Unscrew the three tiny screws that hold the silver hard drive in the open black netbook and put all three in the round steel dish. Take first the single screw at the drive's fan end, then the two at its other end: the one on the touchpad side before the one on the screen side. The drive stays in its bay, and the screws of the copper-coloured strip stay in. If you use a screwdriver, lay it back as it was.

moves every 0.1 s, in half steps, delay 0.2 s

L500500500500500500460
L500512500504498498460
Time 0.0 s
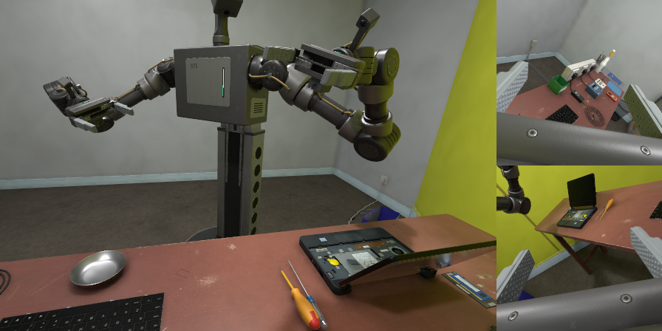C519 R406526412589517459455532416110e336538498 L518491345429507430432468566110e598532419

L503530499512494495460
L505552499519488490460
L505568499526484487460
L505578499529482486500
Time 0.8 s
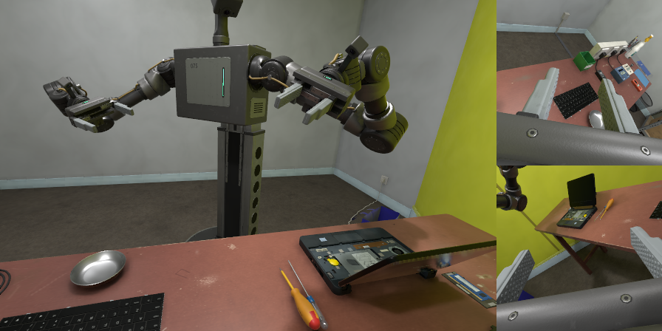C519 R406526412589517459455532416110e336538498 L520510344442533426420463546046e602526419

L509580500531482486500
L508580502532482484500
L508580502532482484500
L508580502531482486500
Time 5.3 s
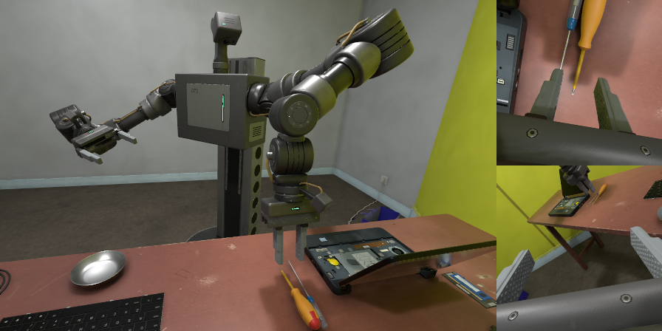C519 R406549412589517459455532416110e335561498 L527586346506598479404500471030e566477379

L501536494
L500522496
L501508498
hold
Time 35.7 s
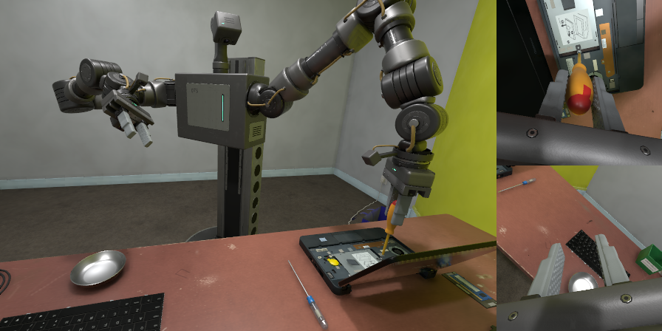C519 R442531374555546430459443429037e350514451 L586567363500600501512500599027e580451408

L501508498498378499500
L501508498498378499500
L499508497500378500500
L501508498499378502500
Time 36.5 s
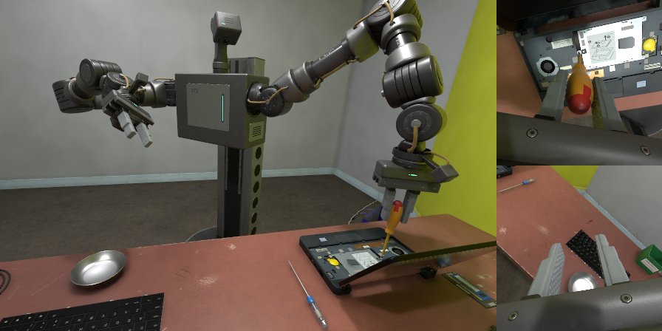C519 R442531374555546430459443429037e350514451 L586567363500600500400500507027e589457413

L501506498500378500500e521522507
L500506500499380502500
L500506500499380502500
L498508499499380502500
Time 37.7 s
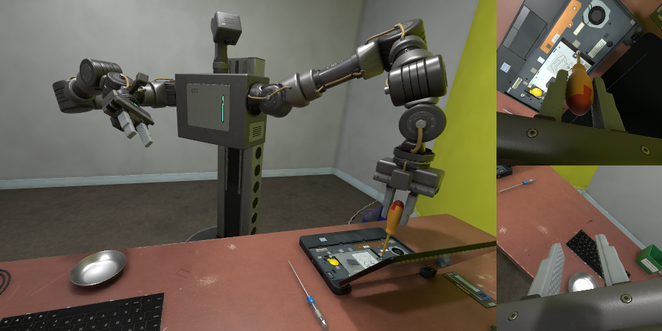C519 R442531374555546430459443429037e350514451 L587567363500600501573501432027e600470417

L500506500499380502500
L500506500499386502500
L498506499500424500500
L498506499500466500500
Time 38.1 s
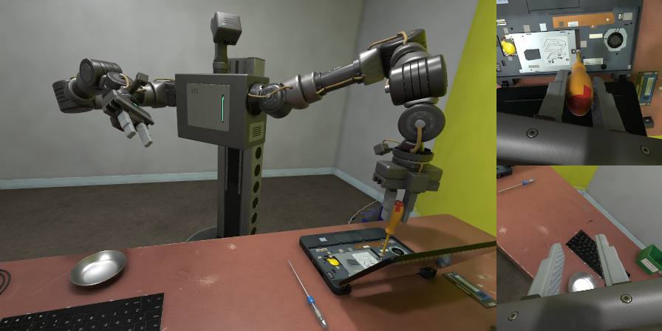C519 R442531374555546430459443429037e350514451 L587567363500600500600500507027e603475418

hold
hold
hold
hold
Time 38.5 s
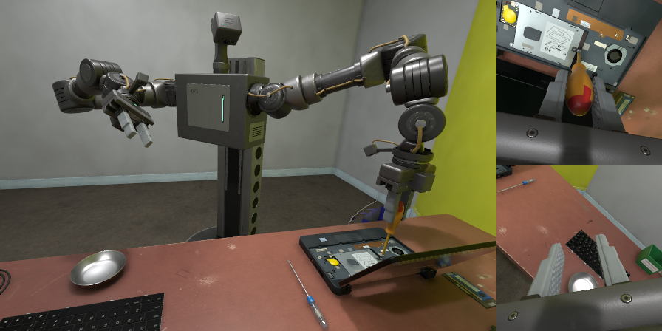C519 R442531374555546430459443429037e350514451 L587567363500600500592500539027e604477418

hold
hold
hold
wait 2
L500504500
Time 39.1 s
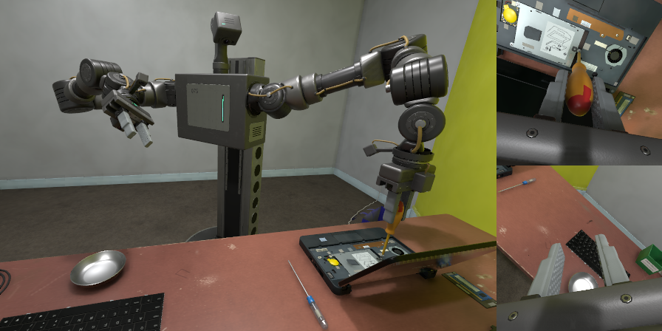C519 R442531374555546430459443429037e350514451 L587567363500600500592500539027e604477418

L500500500500506500500
L500500500500544500500
L500500500500588500500
L500500500500612500500e487476495
L500500500500618500500
L501500498500618500500
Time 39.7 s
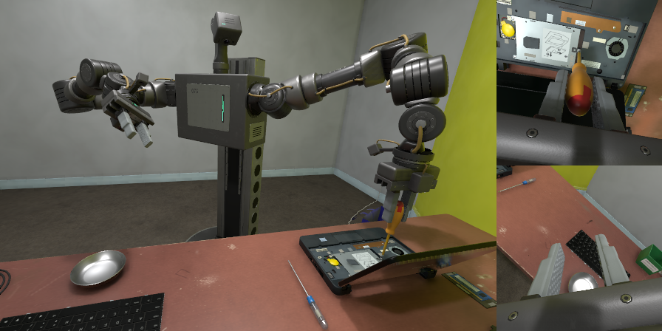C519 R442531374555546430459443429037e350514451 L587567363500600500599500511027e603476418

L501500498501618498500
L500500500499618497500
L500500500498618499500
L501500498498618499500
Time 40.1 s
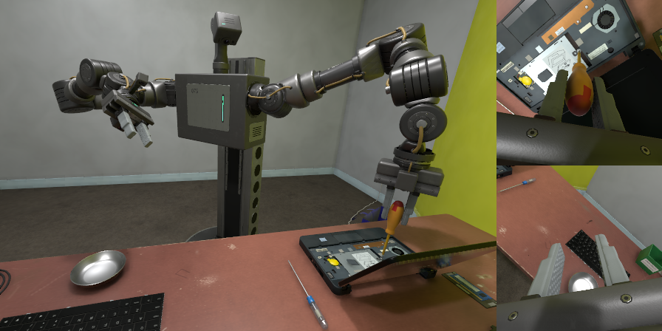C519 R442531374555546430459443429037e350514451 L587567363499600500576501435027e601471417

L501500498498618499500e480472491
L501500498498618499500
L501500498498618499500
L501500498498618499500
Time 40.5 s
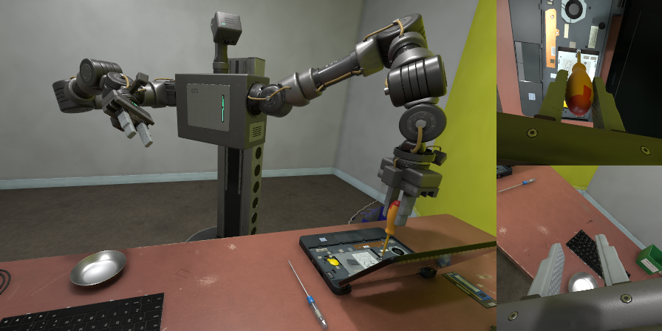C519 R442531374555546430459443429037e350514451 L586567363499600501504501400027e598466416

L501500498498618499500
L500500500498618499500
L500500500498618499500
L500500500498618499500
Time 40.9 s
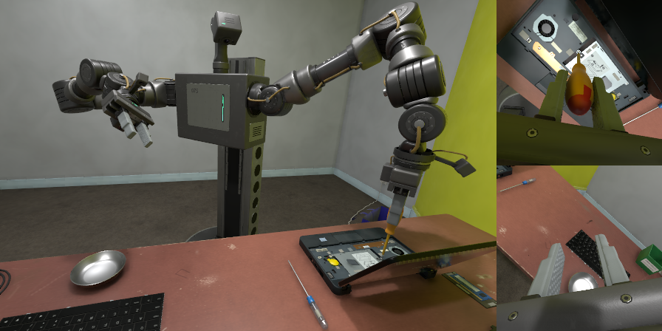C519 R442531374555546430459443429037e350514451 L586567363500600501430500429027e594462414

L500500500498618499500
L500500500498618499500e474476492
L500500500498618499500
L502500501498618499500
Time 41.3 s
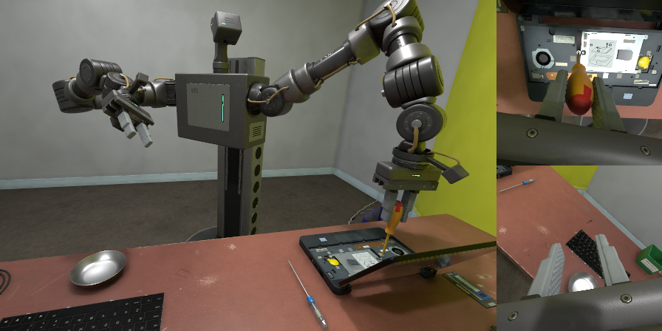C519 R442531374555546430459443429037e350514451 L586567363500600501400500502027e590458413

L502500501498620499500
L503500499500618500500
L503500499498618499500
L503500499498618499500
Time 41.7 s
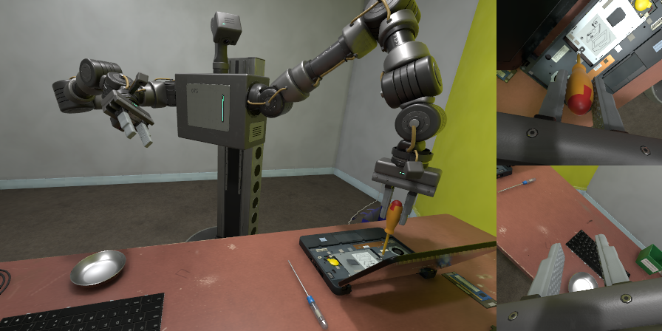C519 R442531374555546430459443429037e350514451 L586567363500600500434500575027e585454411

L503502499498612499500
L501504498498574499500
L501506498498524499500e489498491
L501508498498460499500
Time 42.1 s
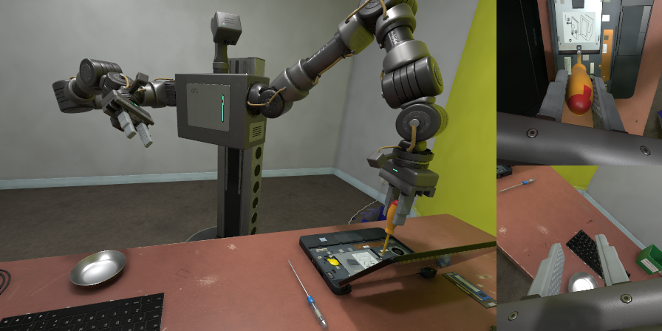C519 R442531374555546430459443429037e350514451 L586567363499600500508500600027e580451408

L501508498498412499500
L501508498498386499500
L501508498498380499500
L501508498500378500500
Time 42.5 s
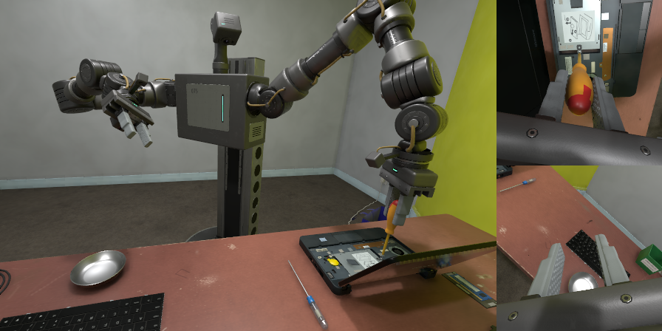C519 R442531374555546430459443429037e350514451 L586567363500600500493500600027e580451408

L499508497498378499500
L499508497498378499500
L501508498497378501500
L501508498497380501500
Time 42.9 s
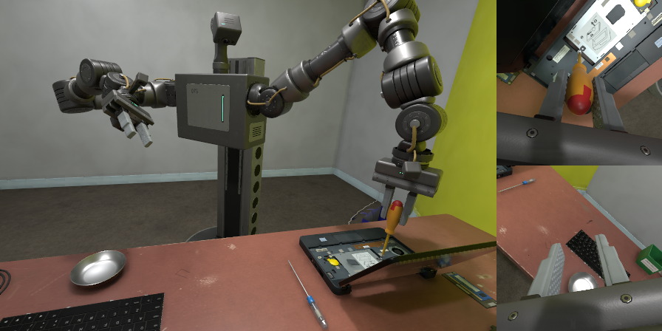C519 R442531374555546430459443429037e350514451 L586567363501600501422500563027e585454411

L501506498499378502500
L500508500500378500500e522522506
L498508499500378500500e520522505
L498508499500378500500
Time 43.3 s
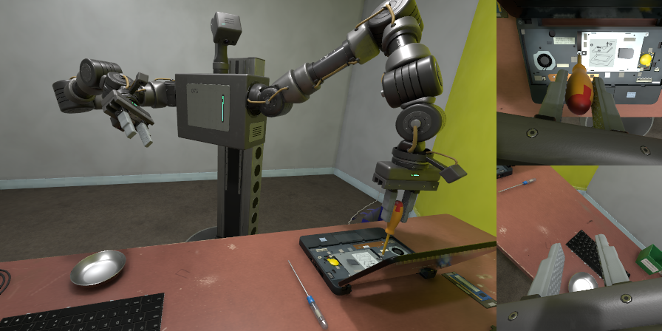C519 R442531374555546430459443429037e350514451 L587567363500600500401500486027e591459413

L500506500499378502500
L500508500499378502500
L500506500499378502500
L498508499499378502500
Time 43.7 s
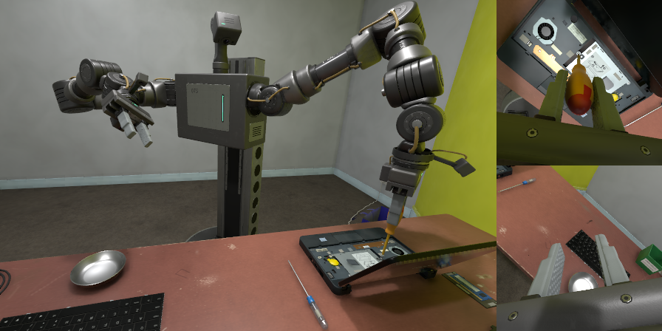C519 R442531374555546430459443429037e350514451 L587567363501600500443501418027e594462415

L498506499499380502500
L498506499499380502500
L498506499499378502500e517524507
L499508497497378501500
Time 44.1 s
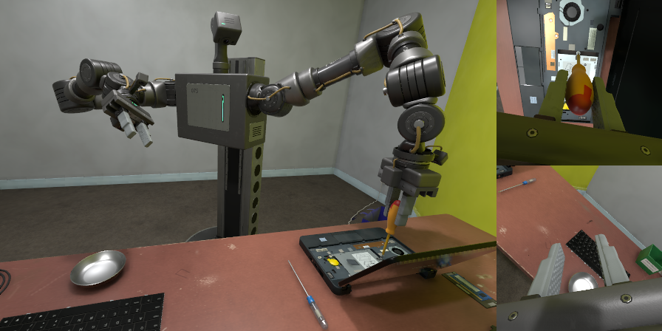C519 R442531374555546430459443429037e350514451 L587567363501600501521500402027e598467416

L499508497497378501500
L499506497497378501500
L498506499500380500500
L498506499500380500500
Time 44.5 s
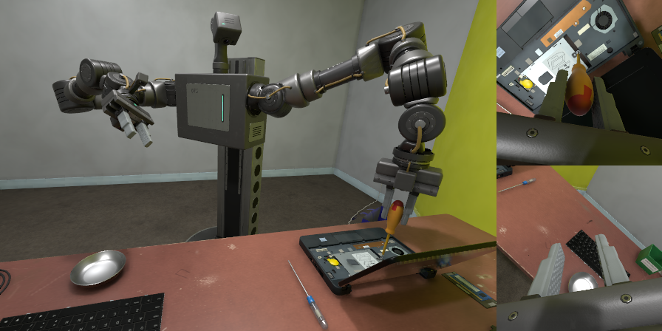C519 R442531374555546430459443429037e350514451 L587567363500600500586500449027e601472417

L498506499500386500500
L500506500499424502500
L500506500499466502500
hold
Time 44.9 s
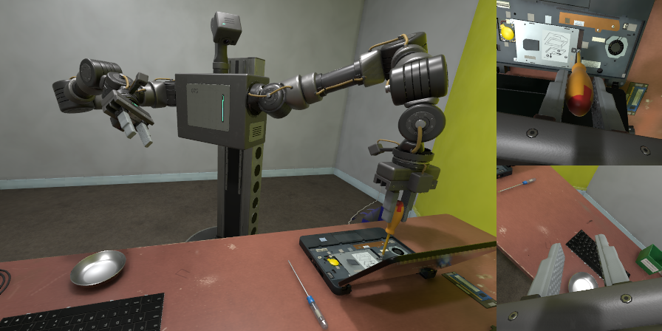C519 R442531374555546430459443429037e350514451 L587567363500600500597500526027e604476418

hold
L498506499500498500500
hold
hold
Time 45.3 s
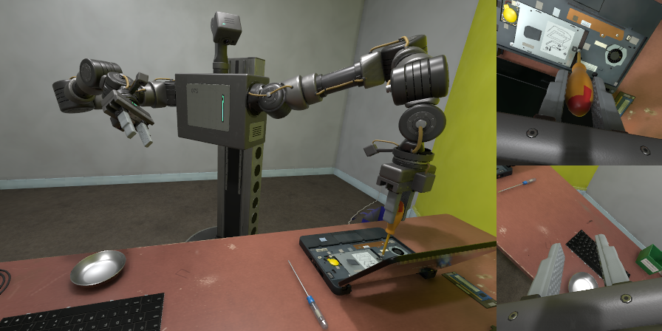C519 R442531374555546430459443429037e350514451 L587567363500600500592500540027e604477418

hold
hold
L500504500
L500500500500508500500
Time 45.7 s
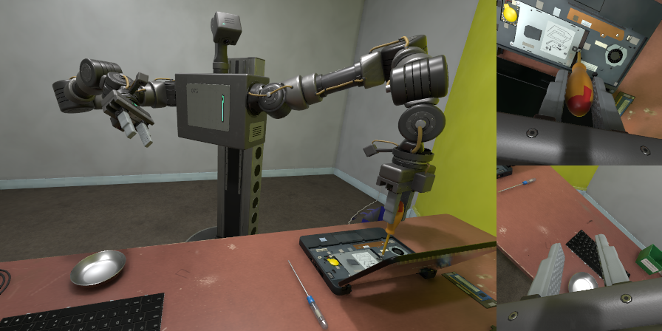C519 R442531374555546430459443429037e350514451 L587567363500600500592500540027e604477418

L500500500500546500500
L500500500500586500500e490480497
L500500500500610500500
L500500500500618500500
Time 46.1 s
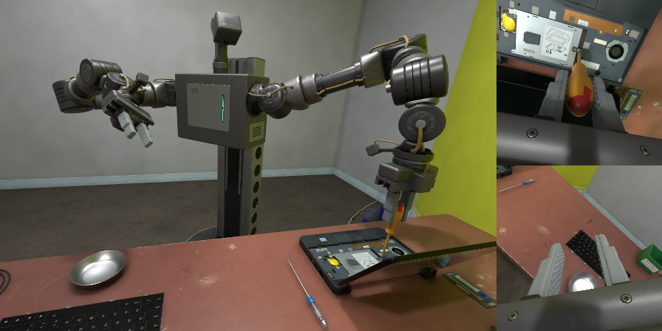C519 R442531374555546430459443429037e350514451 L587567363500600500598500521027e604477418

L500500500501620498500
L500500500501618498500
L500500500499618497500
L503500499498618499500
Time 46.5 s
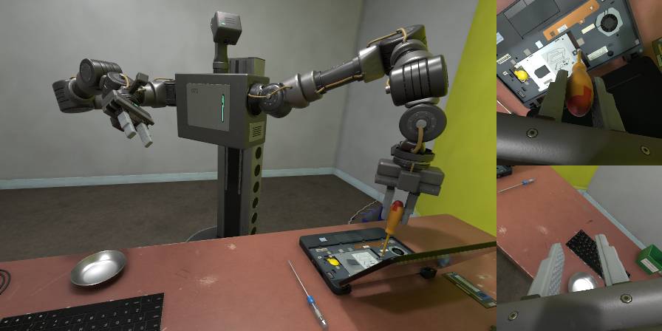C519 R442531374555546430459443429037e350514451 L586567363499600500583501444027e602472418

L503500499498620499500e481472494
L503500499499618497500
L501500498499618497500
L499500497498618499500
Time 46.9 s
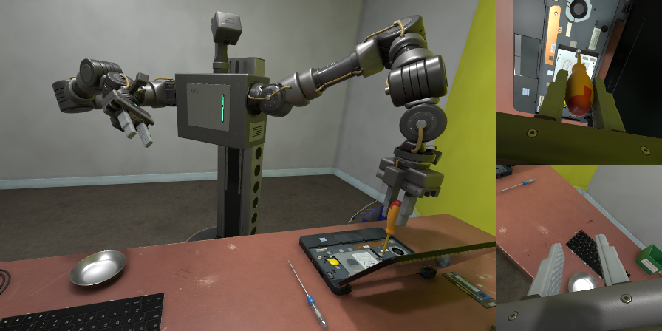C519 R442531374555546430459443429037e350514451 L587567363499600501515501401027e599468417

L501500498498620499500
L500500500498620499500
L500500500498618499500
L500500500498618499500
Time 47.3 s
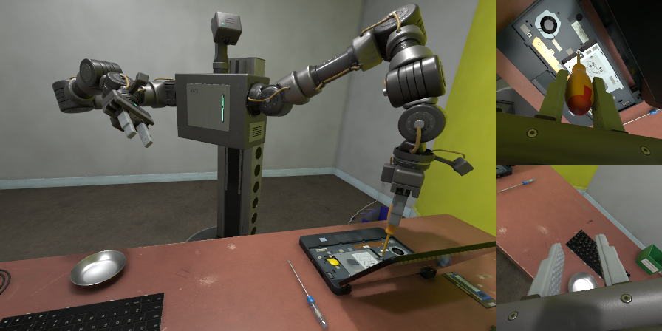C519 R442531374555546430459443429037e350514451 L587567363500600501438501421027e595463415

L500500500498618499500
L500500500500618500500e474476490
L500500500500620500500
L500500500500620500500
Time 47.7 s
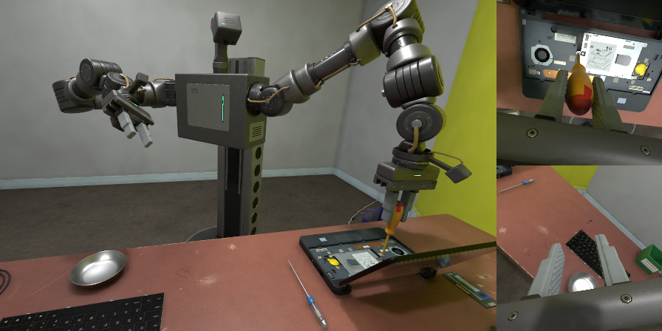C519 R442531374555546430459443429037e350514451 L586567363500600500400500491027e591459414

L502500501498618499500
L502500501498618499500
L502500501498618499500
L503500499498618499500
